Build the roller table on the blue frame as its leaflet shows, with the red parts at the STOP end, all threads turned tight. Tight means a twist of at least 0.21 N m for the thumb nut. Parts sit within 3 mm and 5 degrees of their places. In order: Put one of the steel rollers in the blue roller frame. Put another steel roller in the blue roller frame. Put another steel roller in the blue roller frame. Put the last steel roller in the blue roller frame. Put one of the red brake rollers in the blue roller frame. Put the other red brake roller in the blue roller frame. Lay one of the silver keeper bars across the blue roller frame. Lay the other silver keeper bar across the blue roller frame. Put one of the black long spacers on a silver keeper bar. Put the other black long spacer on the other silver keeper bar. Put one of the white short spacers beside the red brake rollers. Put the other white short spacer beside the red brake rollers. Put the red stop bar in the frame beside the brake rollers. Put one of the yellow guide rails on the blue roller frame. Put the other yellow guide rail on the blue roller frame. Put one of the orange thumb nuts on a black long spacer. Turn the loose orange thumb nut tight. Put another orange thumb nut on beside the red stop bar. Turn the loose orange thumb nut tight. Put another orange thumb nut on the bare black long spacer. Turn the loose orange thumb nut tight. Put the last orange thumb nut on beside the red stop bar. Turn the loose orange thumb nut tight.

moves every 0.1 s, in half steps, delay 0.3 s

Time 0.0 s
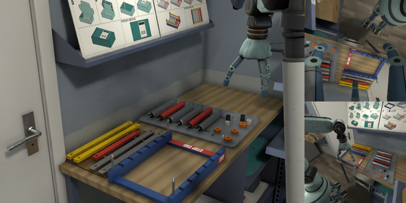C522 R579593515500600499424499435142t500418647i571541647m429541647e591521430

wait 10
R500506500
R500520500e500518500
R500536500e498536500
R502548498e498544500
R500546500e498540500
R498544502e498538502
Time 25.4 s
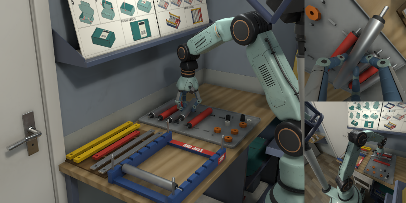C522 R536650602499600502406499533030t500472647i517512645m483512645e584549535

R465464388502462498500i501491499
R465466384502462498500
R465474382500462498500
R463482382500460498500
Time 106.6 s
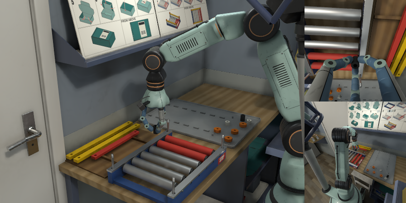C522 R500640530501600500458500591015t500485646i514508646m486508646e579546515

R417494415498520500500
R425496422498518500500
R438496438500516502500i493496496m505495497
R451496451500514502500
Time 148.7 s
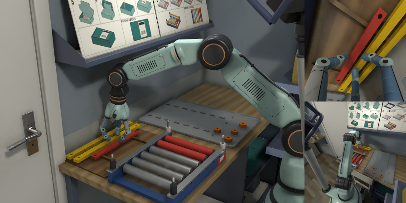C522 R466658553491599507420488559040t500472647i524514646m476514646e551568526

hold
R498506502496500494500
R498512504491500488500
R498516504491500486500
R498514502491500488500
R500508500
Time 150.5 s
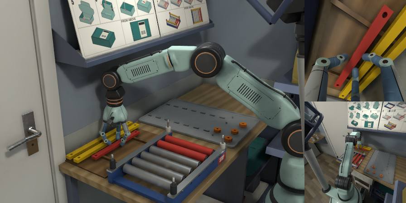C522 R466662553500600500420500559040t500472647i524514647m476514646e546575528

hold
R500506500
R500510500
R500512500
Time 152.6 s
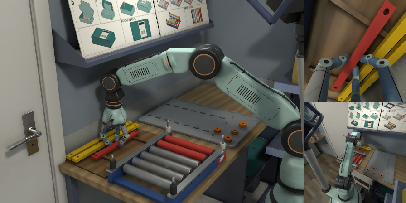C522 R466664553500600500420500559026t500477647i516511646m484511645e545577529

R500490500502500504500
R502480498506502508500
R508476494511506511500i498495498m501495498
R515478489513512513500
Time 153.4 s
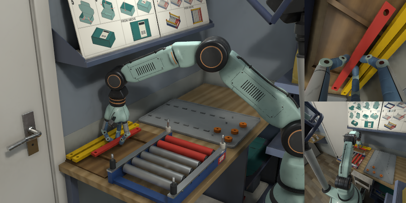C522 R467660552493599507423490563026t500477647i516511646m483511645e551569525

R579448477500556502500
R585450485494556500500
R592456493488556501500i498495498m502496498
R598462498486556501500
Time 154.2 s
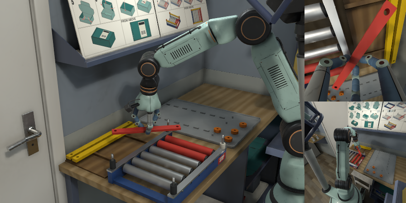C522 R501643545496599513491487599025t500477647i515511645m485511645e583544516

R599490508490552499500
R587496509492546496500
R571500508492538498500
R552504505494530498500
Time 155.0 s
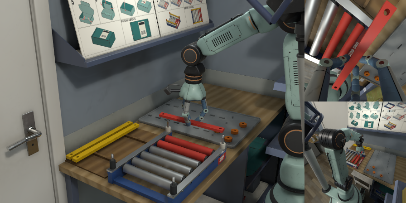C522 R539639548500600500556500583024t500477647i515511645m484511645e606537508

hold
hold
R500500500
hold
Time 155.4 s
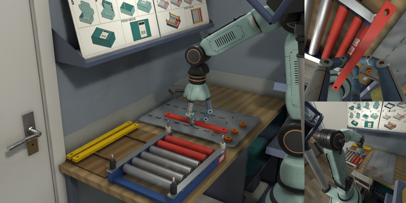C522 R541639548500600499559500581024t500477647i515511645m484511645e607537508

hold
R500504500500498500500
R500510500
R500512500
R498510500
R500510500
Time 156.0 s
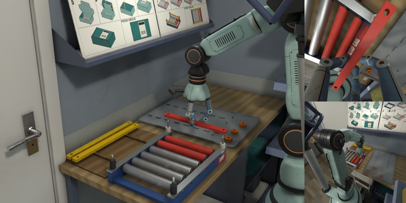C522 R541640548500600500559500581024t500477647i515511645m484511645e607537508

R500510500
hold
hold
hold
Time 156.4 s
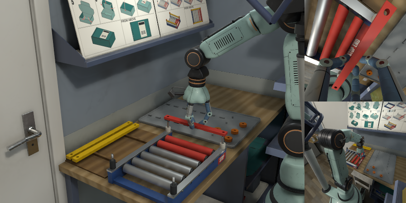C522 R541642548500600500559500581024t500477647i515511645m484511645e606537509

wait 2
R500510500
R500520500
R500528500
R500530500
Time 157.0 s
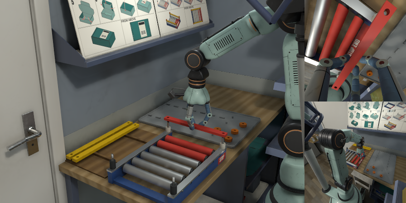C522 R541644548500600500559500581024t500477647i515511645m484511645e605537509

R502524500
R502516500
R500508500
hold
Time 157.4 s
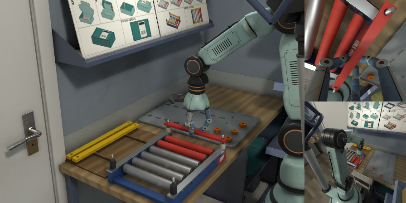C522 R541650548500600499559500581024t500477647i515511645m484511645e602538511

hold
hold
Rt500505498i498497499m502498499
Rt500502500i499499500m501499500
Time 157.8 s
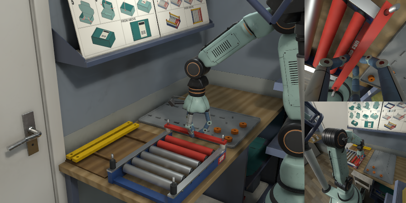C522 R541651548500600499559500581024t500477647i515511645m484511645e602538511

Rt500499500i501501500m499501500
Rt500497500i503501500m497501500
Rt500495500i505502500m495502500
hold
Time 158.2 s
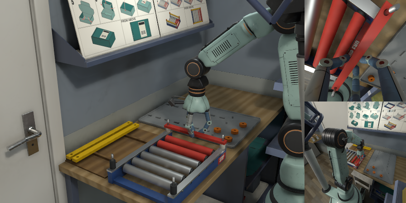C522 R541651548500600499559500581026t500476647i515512645m484512646e602538511

Ri504502500m496502500
Ri504501501m497501501
R500498500t500500499m497500501
R500488500i503500501m497500501
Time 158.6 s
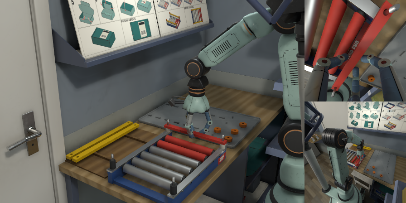C522 R541651548500600500559500581035t500472647i520514645m480514645e602538511

R498476500500498500500
R488472499502490500500
R472472500504480502500
R446476503506468506500i501500500
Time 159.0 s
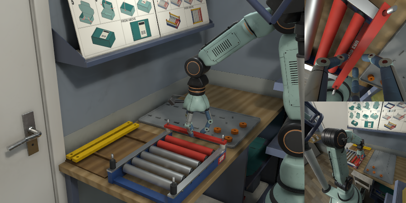C522 R541648548500600500558500581039t500472646i523514646m477514646e603538510

R424482504508456508500
R400494506510448507500
R386506507513444509500
R380518509515442509500
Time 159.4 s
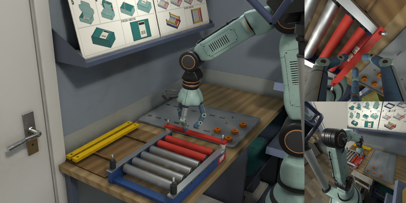C522 R530643548496600504537498593040t500472646i524514646m476514646e600538512

R381526513517442509500
R383534515519442509500
R385536515520442507500
R383534517522442505500
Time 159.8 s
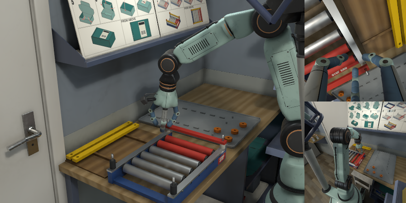C522 R507645550489599510501490600040t500472646i524514646m476514646e589542516

R385532519522442503500
R393528520518446499500
R405522522514450495500
R421518521508456494500
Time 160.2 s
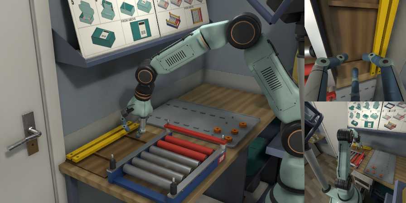C522 R478653554479596518455474585040t500472646i524514646m476514646e567554521

R439512518503464490500
R459506514499474490500
R477504509498482494500
R490502505498492498500
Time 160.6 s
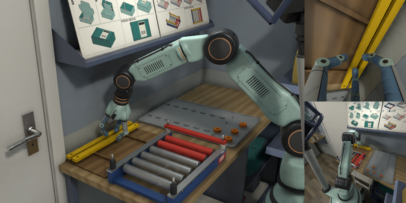C522 R462657558478596517430472566040t500472646i524514646m476514646e555564524

hold
R500500500500500500500
hold
hold
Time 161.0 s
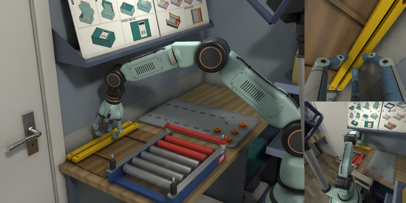C522 R458658559481597514422476558040t500472646i524514646m476514646e549571527

R500502500498500496500
R498504502493502490500
R496506504489502487500
R498510504487500483500
R498512502487500481500
R498510500487500483500
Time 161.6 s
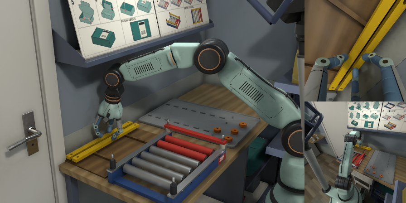C522 R457658559485598511421482559040t500472646i524514646m476514646e546575528

R498508500489500487500
hold
R500502500498500498500
R500500502
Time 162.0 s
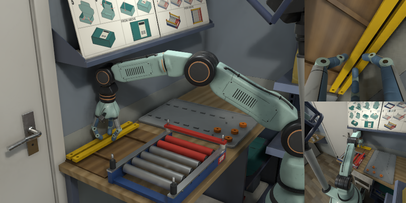C522 R457660559498600501420498560040t500472646i524514646m476514646e540587531

R498504502
R498504502
R500504500
R504504498
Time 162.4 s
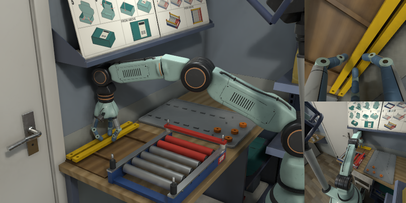C522 R457661560500600499420501560040t500472646i524514646m476514646e539589532

R508502494
R510500493
R508500494
hold
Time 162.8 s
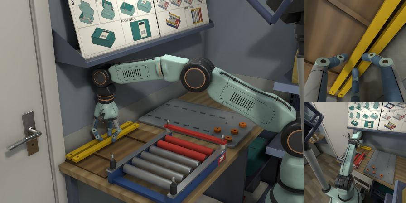C522 R458662559500600499420500560040t500472646i524514646m476514646e540588532

hold
R498500502
R496498504
hold
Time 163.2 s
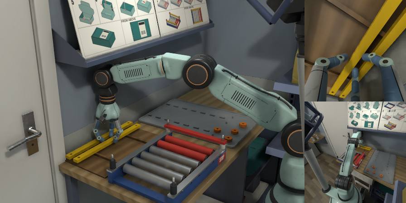C522 R459662558500600500420500560040t500472646i524514646m476514646e540586531

R500502500
R500506500
R500510500
R500512500
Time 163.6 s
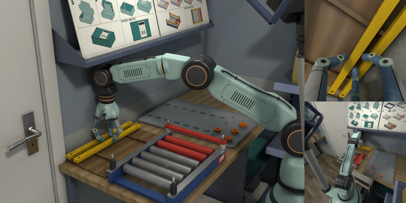C522 R458661559500600499420501560040t500472646i524514646m476514646e540587531

R500512500
hold
hold
Rt500504500i496498500m504498500
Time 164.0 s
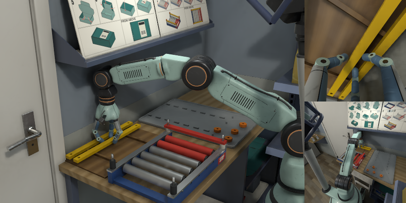C522 R458663559500600499420500560040t500472646i524514646m476514646e540587532

hold
Rt500505500m504498500
Rt500505500i496498500m504497500
Rt500502500i496498500m504497500
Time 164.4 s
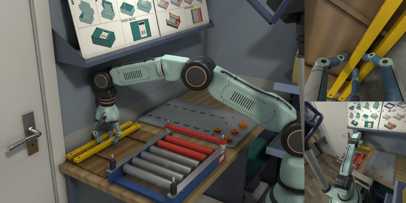C522 R458664559500600499420500560037t500473646i523513646m477513647e540587532

Ri500499500m502499500
Rt500504498i497497498m504497498
Rt500507497i494495497m507495496
hold
Rt500507497
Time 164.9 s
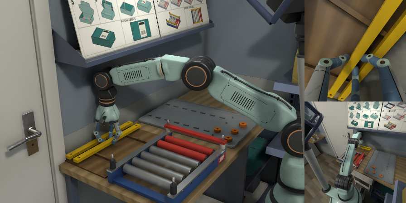C522 R458664559500600499420500560030t500476647i519512647m481512647e540587532

Rt500507498m503495498
hold
Ri497495498
Ri496496498m504496498
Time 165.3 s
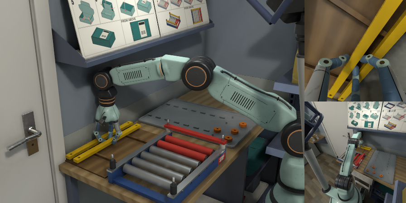C522 R458664559500600499420501560025t500477646i517511646m484511645e540587532

R500490500500500498500
R500480500498500496500
R500478500500500502500
R500482500506500508500
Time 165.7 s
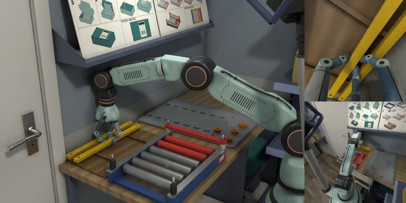C522 R458663559501600499420501560025t500477647i516511646m484511645e540588532

R504488494513502517500
R507494486517502525500
R516490473520502527500
R526482460515502525500
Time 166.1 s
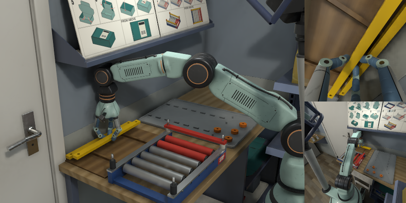C522 R458660559495600504421494560025t500477647i516511645m485511645e543581530

R539470440509502519500
R550460425503502512500
R559450414496502506500
R563444412492502500500
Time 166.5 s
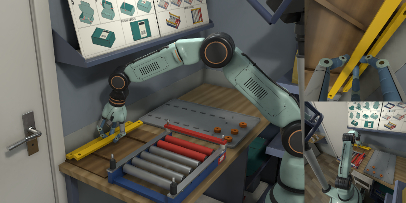C522 R462657552478596515424474560025t500477647i516511645m485511645e553566524

R569444414490502495500
R577448417487502491500
R590460425487500487500
R600474430489498485500
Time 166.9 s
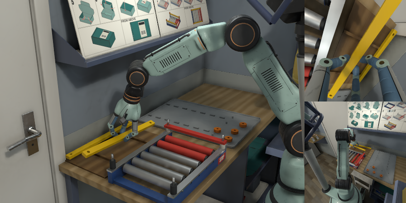C522 R477645532475596512426473562024t500477647i516511645m485511645e572549515

R607486438493496484500
R609496446495496484500
R613500447495496484500
R615500447495496484500
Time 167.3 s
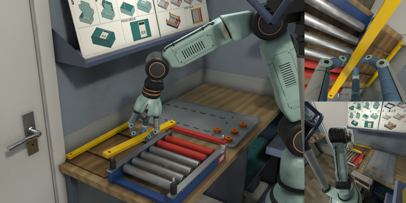C522 R498638516483598505424483563024t500477647i516511645m485511645e589541511

R605500452495496484500
R596502456495496484500m503495498
R578502461495498486500
R560502470495498490500
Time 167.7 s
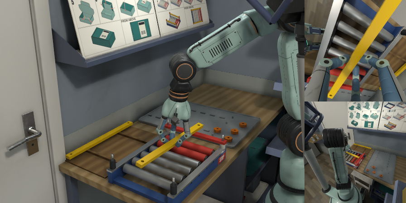C522 R523638505492600503421492560024t500477647i516511645m485511645e606537511

R541502480498498492500
R525502486498498494500
R512500493
hold
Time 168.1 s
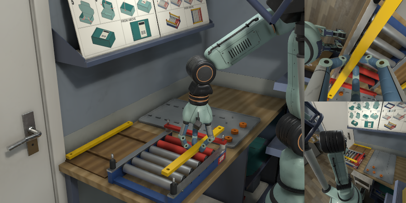C522 R537639499499600501419499559024t500477647i516511645m485511645e614537512

hold
hold
hold
hold
hold
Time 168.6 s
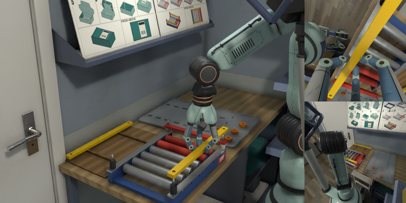C522 R539639498500600500419500559024t500477647i516511645m485511645e615537512

R502504500
R502508500498500502500
R500510500
R500510500
R500510500
R500510500
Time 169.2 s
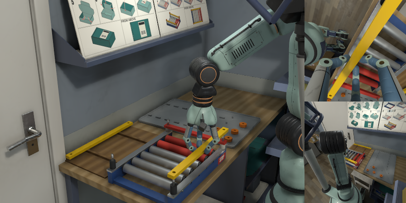C522 R539640498499600499419500559024t500477647i516511645m485511645e615537512

hold
hold
hold
hold
